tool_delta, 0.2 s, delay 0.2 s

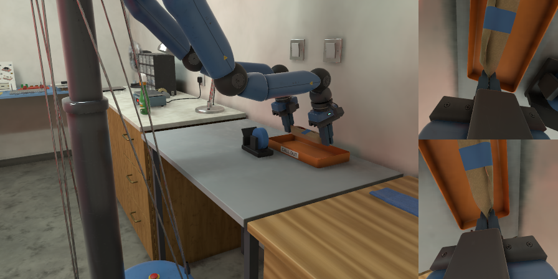R 403 350 1141, 23 97 11, 86 -26 43, 7. L 311 349 1323, 24 96 12, -86 26 -43, 7. Base. Camera 426, -1 28 96, 100 2 0

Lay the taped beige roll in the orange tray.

R502486533500500500497 L498513533500500500495 B500500500
